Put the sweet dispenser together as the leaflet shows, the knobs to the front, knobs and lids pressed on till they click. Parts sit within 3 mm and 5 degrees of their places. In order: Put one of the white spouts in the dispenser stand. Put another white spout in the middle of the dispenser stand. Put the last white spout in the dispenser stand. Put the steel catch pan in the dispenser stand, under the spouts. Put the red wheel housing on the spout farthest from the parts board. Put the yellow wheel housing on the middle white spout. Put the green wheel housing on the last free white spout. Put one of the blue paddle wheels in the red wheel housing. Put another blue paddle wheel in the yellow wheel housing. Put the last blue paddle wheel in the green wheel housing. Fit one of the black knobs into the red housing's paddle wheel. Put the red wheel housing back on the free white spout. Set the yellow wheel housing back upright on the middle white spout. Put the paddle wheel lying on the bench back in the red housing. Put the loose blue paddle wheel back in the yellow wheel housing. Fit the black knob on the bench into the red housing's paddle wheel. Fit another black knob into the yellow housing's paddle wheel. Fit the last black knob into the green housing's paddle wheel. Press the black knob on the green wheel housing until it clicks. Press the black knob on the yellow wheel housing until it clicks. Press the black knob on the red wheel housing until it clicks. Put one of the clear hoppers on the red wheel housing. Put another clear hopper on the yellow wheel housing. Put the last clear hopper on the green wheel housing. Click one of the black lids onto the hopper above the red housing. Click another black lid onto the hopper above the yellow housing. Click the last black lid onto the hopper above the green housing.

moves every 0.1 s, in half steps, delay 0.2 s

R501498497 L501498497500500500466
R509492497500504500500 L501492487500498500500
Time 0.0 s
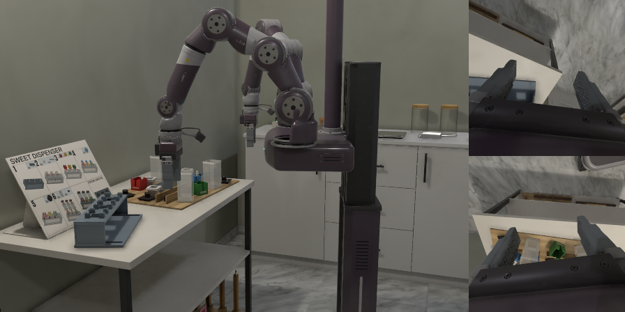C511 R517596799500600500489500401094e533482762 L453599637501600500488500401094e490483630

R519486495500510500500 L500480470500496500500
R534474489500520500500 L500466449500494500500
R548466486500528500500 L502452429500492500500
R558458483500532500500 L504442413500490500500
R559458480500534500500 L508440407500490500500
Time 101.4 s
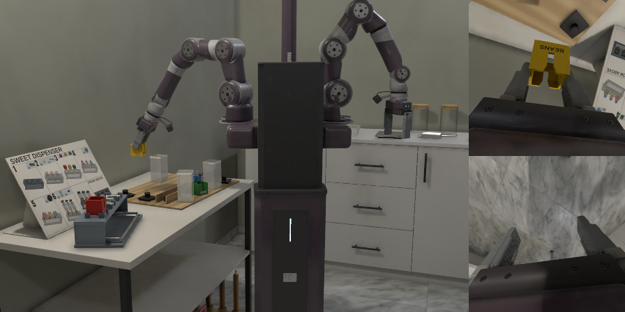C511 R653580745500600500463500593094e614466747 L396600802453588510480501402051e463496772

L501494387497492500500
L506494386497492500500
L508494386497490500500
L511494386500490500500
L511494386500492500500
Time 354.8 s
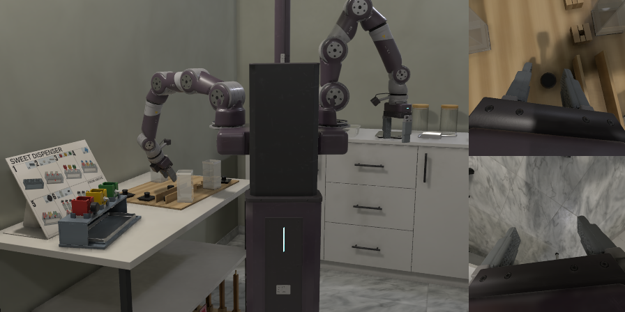C511 R645580721500600500463500593094e607465723 L430638824536576554574511434048e432531774

L500504503508472479500
L499504501506476483500
L500504500503482489500
L501502501503492494500
L500500500501498499500
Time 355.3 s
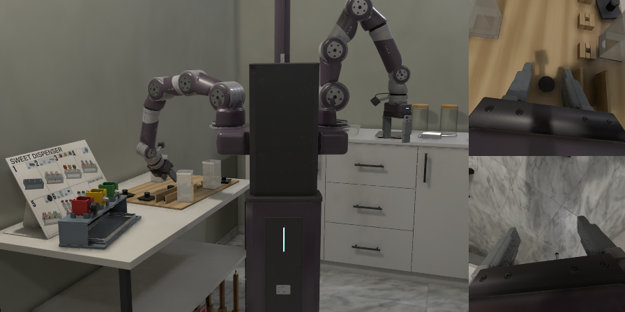C511 R645580720500600500463500593094e607465723 L430639824534567566589500454048e430535771

hold
L501498499
L503500500
L507514499
L510528499e497526506
L507534499e493528507
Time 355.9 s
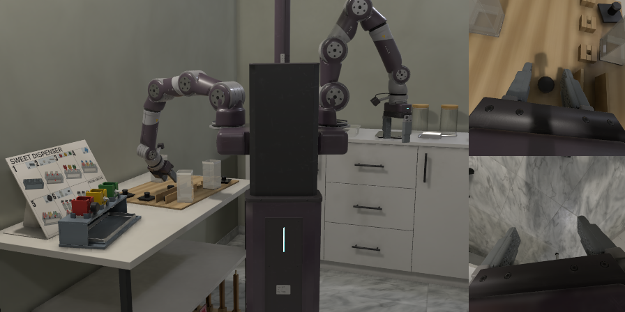C511 R645580720500600500463500593094e607465723 L430641824534566567589500455048e430537771

L504530499e497530503
Re500498500 L501524499
L500514500
L501506499
hold
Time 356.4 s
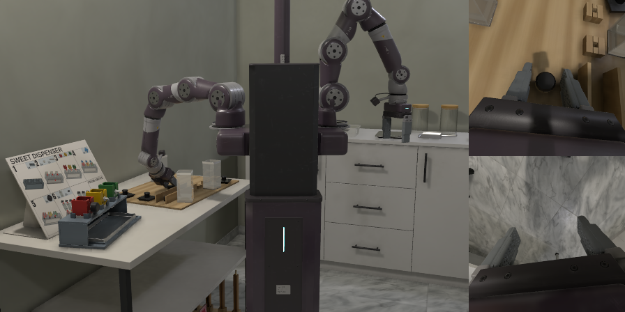C511 R645580720500600500463500593094e607465723 L431648824534566567589500454048e429544772

hold
hold
L500500500500500500474
hold
hold
hold
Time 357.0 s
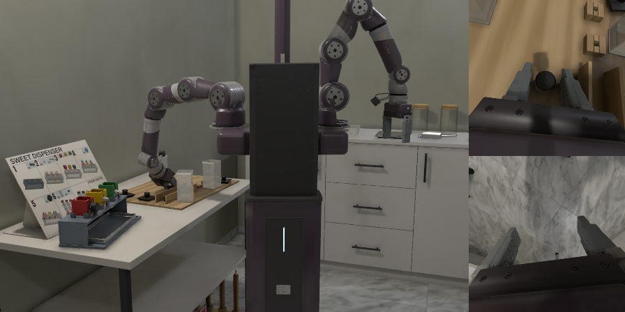C511 R645580720500600500463500593094e607465723 L431648824534566567589500455031e429544772

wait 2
L501482499
L502462496499500501500
L498444480496502504500
L495436456490506510500
L491446426484510515500
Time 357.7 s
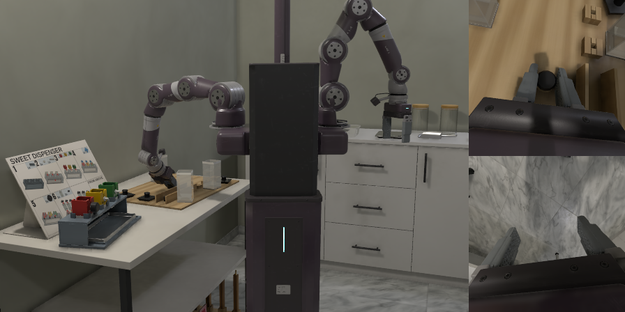C511 R645580721500600500463500593094e607465723 L431643823533567566589500455031e429536772

L488464408478514520500
L488476402477516522500
L488482405475518523500
L488484410474520524500
L489486415474520524500
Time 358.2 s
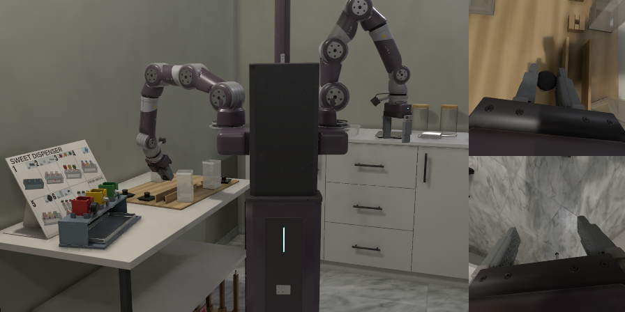C511 R645580720500600500463500593094e607465723 L428633803527581552584507446031e428517763

L489486418475520523500
L487486419474520522500
L489486420474522522500
L489486423474522522500
L489488426475524520500
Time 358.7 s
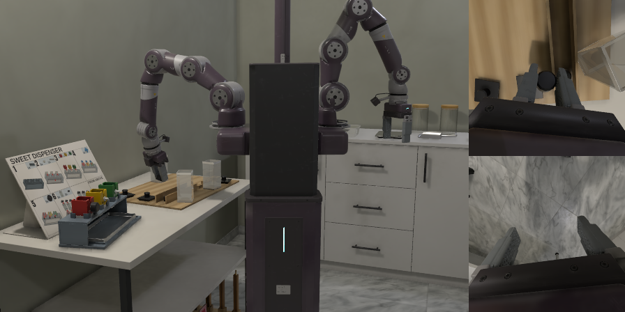C511 R645580720500600500463500593094e607465723 L424629781515594529570510430031e430506756

L487486427475524520500
L489486426475524520500
L490486427475524520500
L490486427478524520500
L491486429477524519500
